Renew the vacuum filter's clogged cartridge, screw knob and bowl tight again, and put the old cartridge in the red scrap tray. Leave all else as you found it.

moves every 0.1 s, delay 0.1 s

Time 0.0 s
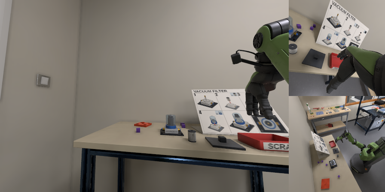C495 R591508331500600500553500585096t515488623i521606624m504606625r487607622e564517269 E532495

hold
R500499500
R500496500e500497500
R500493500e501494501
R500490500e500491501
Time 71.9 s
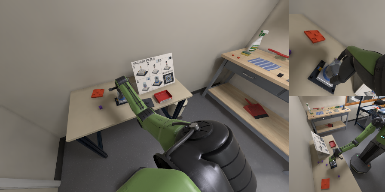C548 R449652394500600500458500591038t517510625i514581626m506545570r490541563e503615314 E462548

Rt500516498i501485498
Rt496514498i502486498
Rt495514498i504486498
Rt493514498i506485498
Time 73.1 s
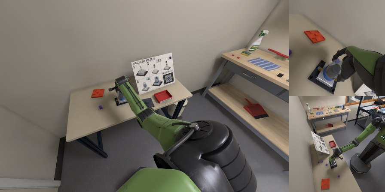C548 R449652394500600500458500591021t493523624i537572625m506545570r490541563e503615314 E462548

Rt498495500i502501500
Rt500495500i500503500
Rt507493501i492506500
Rt516491501i484508500
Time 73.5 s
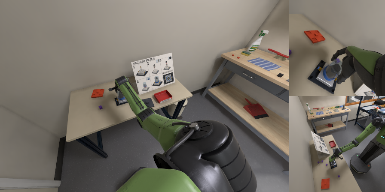C548 R449652394500600500458500591030t494516624i536576625m506545570r490541563e503615314 E462548

Rt520492500i481507500
Rt498501500i501499500
Rt501501500i498501500m500499502r500500501
Rt507500499i494503500m500499504r500499503
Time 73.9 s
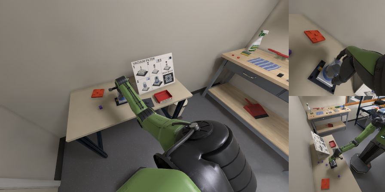C548 R449652394500600500458500591036t503511625i526580626m506544570r490541563e503615314 E462548

Rm500499504r500499503
Ri495502500
Ri497500500
Rt501501500
Rt500505500i499496500
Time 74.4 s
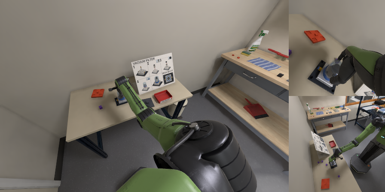C548 R449652394500600500458500591039t515510624i515584626m506543574r490540566e503615314 E462548

Rt500505500
Rt500504500i500496500
Rt500499500i500495500
Rt501503500i501496500
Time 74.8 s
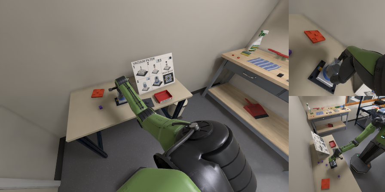C548 R449652394500600500458500591035t515512624i515580626m506543574r490540566e503615314 E462548

Rt501511499i501490499m500500498r500500498
Rt501519498i501485498m500500497r500500497
Ri501484497m500500497r500500497
R500496500t501519497i502482497m500500497r500500497
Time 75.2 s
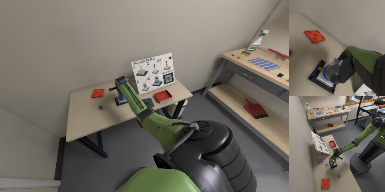C548 R449652394500600500458500591032t515514624i515579626m506543571r490540563e503615314 E462548

R500489500t501519497m500500497r500500497
R500480500m500500497r500500497
R500472500m500500497r500501497
R499466499
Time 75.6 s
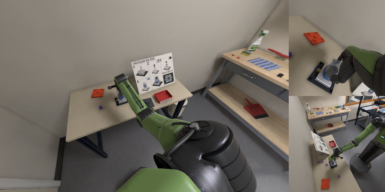C548 R449644394500600500458500591032t515514624i515579626m506544567r490540559e502614315 E462548

R498465498m500500497r500501498
R495472494500499500500
R490483489500496500500m500500497r500501498
R487493485500494500500
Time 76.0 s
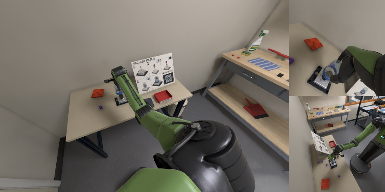C548 R447632392500600501456499590032t515514624i515579626m506544564r490542557e500612316 E462548

R486500484500494500500
R486505483499494500500m500501499r500501499
R484507481499493500500
R484506482500492500500
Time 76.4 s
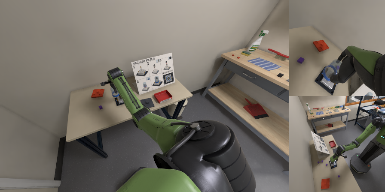C548 R441633384500600500447500585032t515514624i515579626m506544563r490543556e497614312 E462548

R486506483500493500500
R485510482500493500500
R482516480500492500500
R481524478500491500500
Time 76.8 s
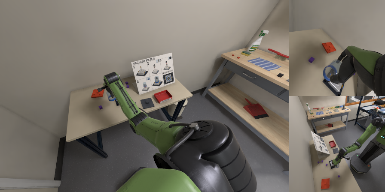C548 R434638376500600500438500578033t515514624i515579626m506545562r490543555e493617306 E462548

R481531478500491500500
R485534483500493500500
R492533490
R497529495
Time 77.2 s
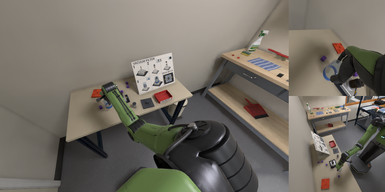C548 R428652369500600500430500572033t515514624i515579626m506545562r490543555e493620300 E462548

R499523498
R499516499
R499511499500500500500
R500505500
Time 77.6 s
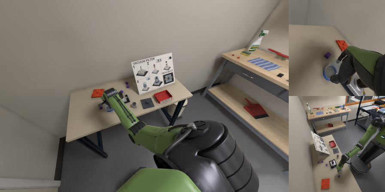C548 R427660369500600500430500572033t515514624i515579626m506545562r490543555e493621298 E462548

R500502500
hold
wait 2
Rt502518497i501483497
Rt501509499i500492499
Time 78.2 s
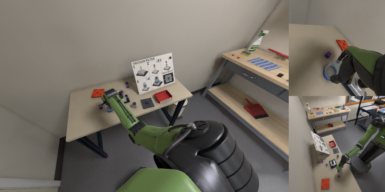C548 R427661369500600500430500572033t515514624i515579626m506545562r490543555e493622298 E462548

Rt500499500i501500500
Rt500498500i501501500
Rt500497500i501502500
Rt500497500i500503500
Rt500495500i500506500m500499503r500499503
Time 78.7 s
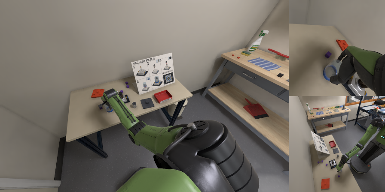C548 R427661369500600500430500572038t515511624i516582626m506545562r490543555e493622298 E462548

Rt500497500i499504500m500499507r500499505
Rm500499509r500499506
Rr500499506
Rm500500504r500499505
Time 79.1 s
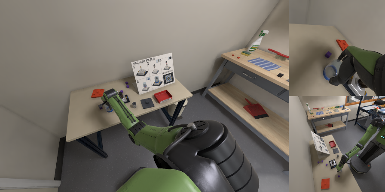C548 R427661369500600500430500572042t515508624i515586626m506543571r490541562e493622298 E462548

R500493500m500500503r500499504
R500484500
R502475501501500501500t500509500i500491500
R504469503502501502500t500503500i500497500
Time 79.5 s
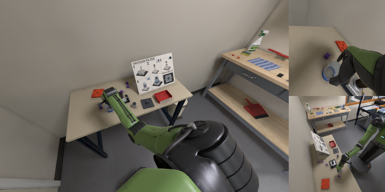C548 R428654369499600501430499572039t515510624i515584626m506543574r490540566e493621298 E462548

R507473506504503504500t501509500i501492500m500500498r500500498
R509482509506504505500t500503500i500495500m500501500r500499500
R509491509505504505500t500503500r500500501
R507495508505504505500t500499500m500500501r500500501
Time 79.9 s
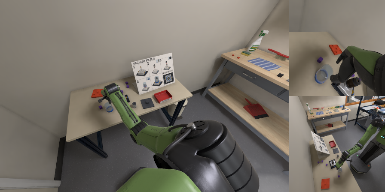C548 R431646373493599508435489575029t515516624i515576626m506544574r490540566e496623298 E462548

R508498508505504504500t500507499i500492499m500500499r500500499
R511498510506504505500t500502500i500499500m500500501r499500500
R513496513506505505500i500502500m500500501r500500501
R515496515505505504500i500504500m500500501r500500501
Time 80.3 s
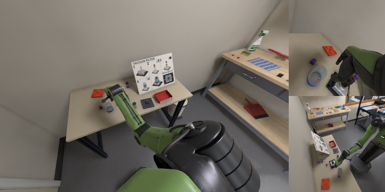C548 R435644377487598517441478578025t515519624i515574625m506544574r490540566e501626298 E462548

R514495516503505502500
R513496516500505500500
R513496517498505498500
R514495517495506496500
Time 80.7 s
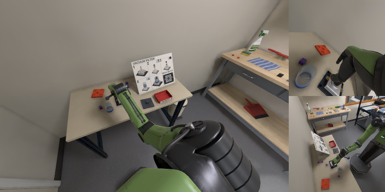C548 R441642385487597519447477582027t515518624i515576625m506544575r490540566e505624302 E462548

R512496515494505496500
R509497513494504496500
R507498510494504497500
R506498508495504497500
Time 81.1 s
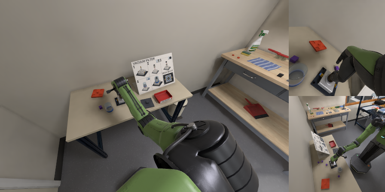C548 R446641390494599511452488587027t515518624i515576625m506544575r490540566e504619309 E462548

R507501509494504497500
R508506511493505496500
R507512509494504497500
R504516506497502498500
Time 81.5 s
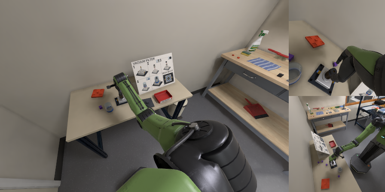C548 R449644393499600501458498591027t515518624i515576625m506544575r490540566e502615314 E462548

R502515503499501499500
R501511501
R501506500500500500500
hold
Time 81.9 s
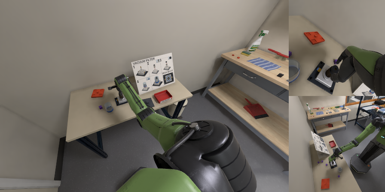C548 R449649394500600500458500591027t515518624i515576625m506544575r490540566e503615314 E462548

R500500500
hold
Rt500502500
Rt500506500i500496500
hold
Rt500505500i500496500
Rt500504500i500496500
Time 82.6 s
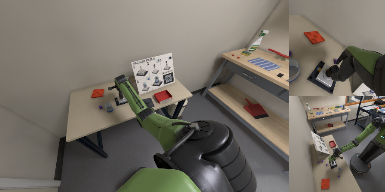C548 R449649394500600500458500591020t515523624i515572625m506544574r490540566e503615314 E462548

Rt500504500i500496500
Rt500504500i500496500
Rt500499500i500496500
Ri500496500
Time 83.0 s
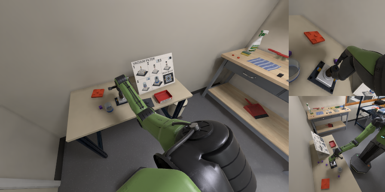C548 R449649394500600500458500591015t515526625i515568625m506544574r490540566e503615314 E462548

Ri500495500
Rt500505499i500497499
Rt501512497i501491497m500500497r500500497
R500500499t501518495i502486495
Rt501518495i502484495m500500497r500500497
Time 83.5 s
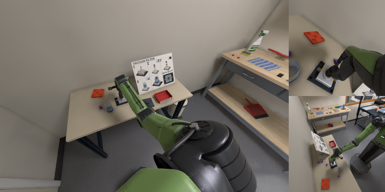C548 R449649394500600500458500591013t515527624i515565625m506544573r490540565e503615314 E462548

Rm500500497r500500497
Rm500500497r500500497
Rm500500497r500500497
Rm500500497r500501497
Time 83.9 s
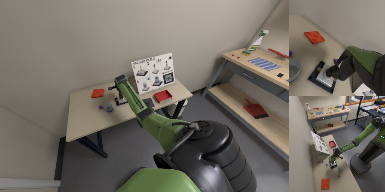C548 R449649394500600500458500591012t514527624i515565625m507544569r490540561e503615314 E462548

hold
Rt503517495m500500497r500501497
hold
Rm500500497r500501498
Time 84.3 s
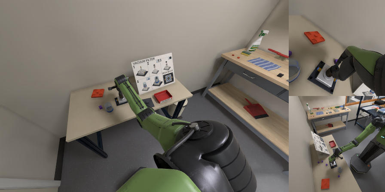C548 R449649394500600500458500591012t514528624i515565625m507544566r490541557e503615314 E462548

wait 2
Rt501515496i502486496m500500501r500500501
Rt500500499i500500499m500500503r500499502
Rt500495500i500505500r500499503
Rm500500503
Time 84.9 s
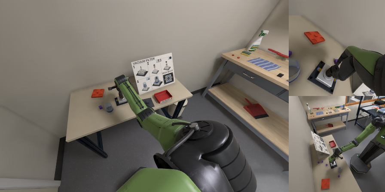C548 R449649394500600500458500591014t514526624i515566625m507544565r490542558e503615314 E462548

Rr500500502
Rm500500502r500500502
Rm500500502
Rt500505499i500495499m500500502
Rt501513498i501487498r500500501
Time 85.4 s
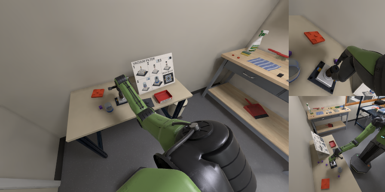C548 R449649394500600500458500591019t514523624i515570625m507544569r490541561e503615314 E462548

Rt502520495i503480495m500500501
Rt498520495i504480494
Rm500500501
Rt498520495
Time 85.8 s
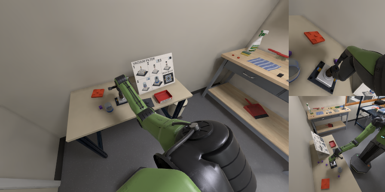C548 R449649394500600500458500591011t513528624i517564625m507544570r490541561e503615314 E462548

Ri503481493r500500501
Rt500521494i503480493
Rt500522495
Rt502523495i500479493m500500501
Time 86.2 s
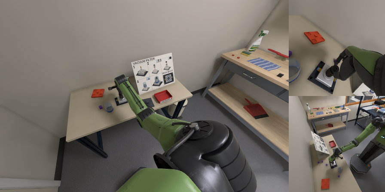C548 R449649394500600500458500591009t508529624i522563625m507544570r490541562e503615314 E462548

hold
Rt505523496i497480493
Rt497502500i502498500
Rt497499500i504501500
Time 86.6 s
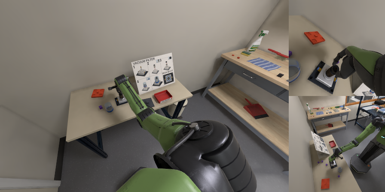C548 R449649394500600500458500591001t500535624i528558625m507544571r490541562e503615314 E462548

Rt496497500i504503500
Rt499496500i501504500
Rt505493500i495507500
Rt512492500i489508500
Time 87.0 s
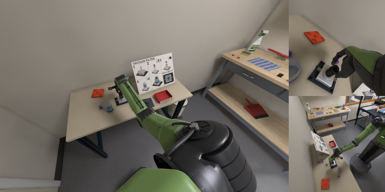C548 R449649394500600500458500591007t498531624i531562625m507544571r490541562e503615314 E462548

Rt515493500i486506500
Rt511498500i489501500
Rt506508499i495492499
Rt503517497i500483496
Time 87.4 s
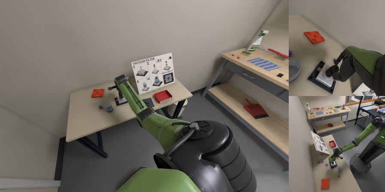C548 R449649394500600500458500591016t513525624i516568625m507544571r490541562e503615314 E462548

Rt503520495i503480494
Rt498519495i503481494
Ri504481494
Rt498519494
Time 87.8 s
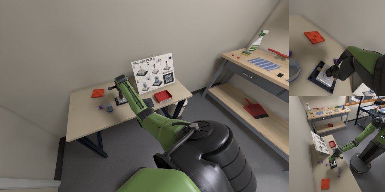C548 R449649394500600500458500591010t513529624i516564625m507544571r490541562e503615314 E462548

Rt500520494i504481493
Rt501521495i503481493
Rt502522495i502481493
Rt504522496i500481493
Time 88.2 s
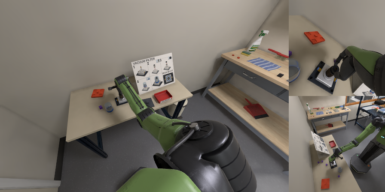C548 R449649394500600500458500591007t505531623i523562625m507544571r490541562e503615314 E462548

Rt506521496i498481493
Ri495481493
Rt498499501i502501501
Rt496496501i504504501
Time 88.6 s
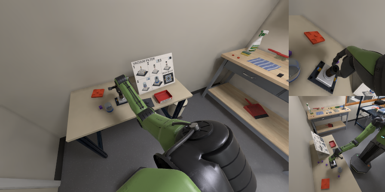C548 R449649394500600500458500591000t501536623i529557624m507544571r490541562e503615314 E462548

Rt497495500i503504500
Rt502493500i498506500
Rt509492500i491508500
Rt514492500i486508500
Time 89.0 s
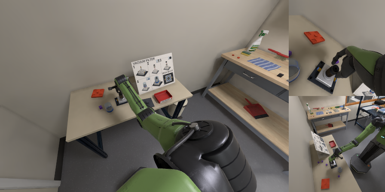C548 R449649394500600500458500591009t499529624i530563625m507544571r490541562e503615314 E462548

Rt513496500i487504500
Rt508503499i493496499
Rt504514497i499486497
Rt503520495i502480495
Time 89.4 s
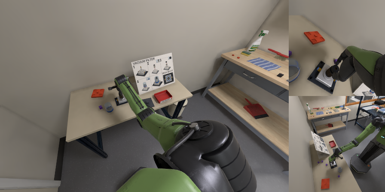C548 R449649394500600500458500591014t514526624i516566625m507544571r490541562e503615314 E462548

Rt498519495i503481494
hold
Rt499519495i504481494
Rt499520494
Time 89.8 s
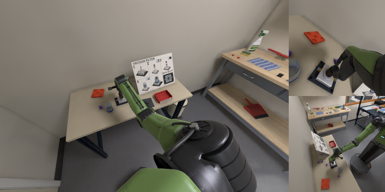C548 R449649394500600500458500591010t511529624i517564625m507544571r490541562e503615314 E462548

Rt500521495i503481493
Rt501522495i502480493
hold
Rt504522495i499480493
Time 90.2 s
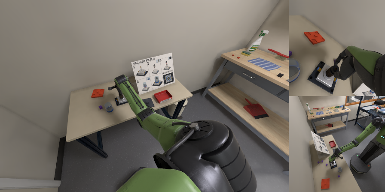C548 R449649394500600500458500591007t505531624i523562625m507544571r490541562e503615314 E462548

Rt506521496i497480493
Rt497502500i504498500
Rt495499500i504501500
Rt495498500i504502500
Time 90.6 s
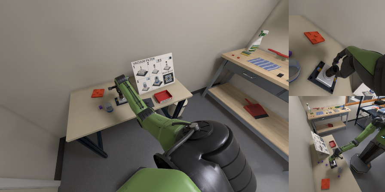C548 R449649394500600500458500591003t500534624i529559625m507544571r490541562e503615314 E462548

Rt499496500i500504500
Rt506493500i494507500
Rt513491500i488508500
Rt515493500i486506500
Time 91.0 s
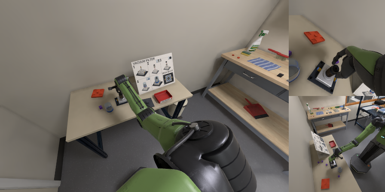C548 R449649394500600500458500591011t501528624i527565625m507544571r490541562e503615314 E462548

Rt511499499i491500499
Rt506510498i497490498
Rt503519496i501482495
Rt502520496i502481495
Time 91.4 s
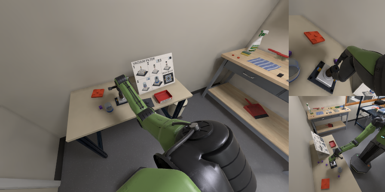C548 R449649394500600500458500591012t514527623i516565624m507544571r490541562e503615314 E462548

Rt498519495i503481494
hold
Rt498519494i504481493
Rt499520494i504480493
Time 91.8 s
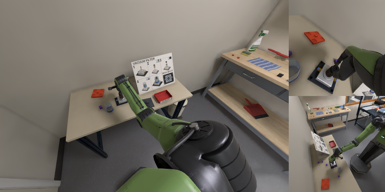C548 R449649394500600500458500591010t512529624i517564625m507544571r490541562e503615314 E462548

Rt499522495
Ri501480493
Rt503522496i499480493
Rt505522496i498480493
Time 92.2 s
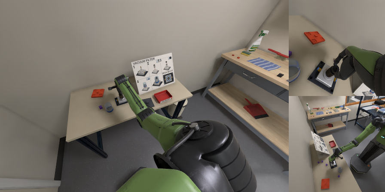C548 R449649394500600500458500591007t504531624i524562625m507544571r490541562e503615314 E462548

hold
Rt496501500i504499500
Rt494498500i505502500
Rt497496500i503503500
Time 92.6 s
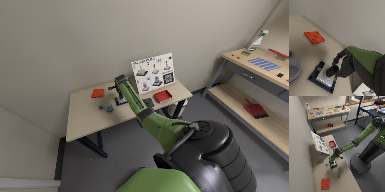C548 R449649394500600500458500591003t499534624i529559625m507544571r490541562e503615314 E462548

Rt503493500i497506500
Rt511492500i490508500
Rt515492500i486507500
Rt513497500i489503500
